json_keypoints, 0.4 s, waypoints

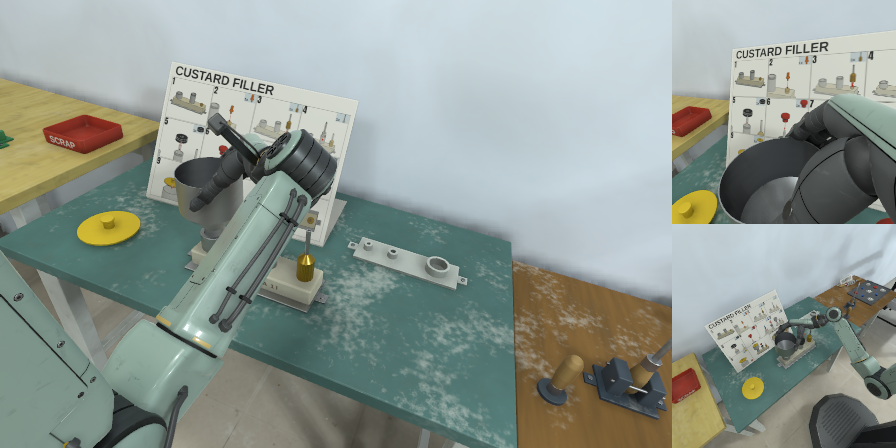R 537 165 193, -9 72 -68, 97 21 10, 107, tips 18 -5 150, 26 124 149, 5 120 151, -16 120 146. Camera 56 -210 545, 78 23 -58, 36 -93 11
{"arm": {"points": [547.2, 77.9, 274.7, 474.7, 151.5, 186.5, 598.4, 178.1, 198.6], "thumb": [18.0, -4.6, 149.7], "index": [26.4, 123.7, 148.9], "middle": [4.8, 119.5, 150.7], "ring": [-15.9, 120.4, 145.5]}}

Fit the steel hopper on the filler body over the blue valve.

{"arm": {"points": [547.0, 77.5, 266.5, 481.9, 152.7, 179.1, 590.9, 176.1, 189.8], "thumb": [20.0, 25.4, 152.8], "index": [25.3, 102.7, 152.9], "middle": [6.2, 107.5, 150.8], "ring": [-15.9, 120.2, 145.5]}}
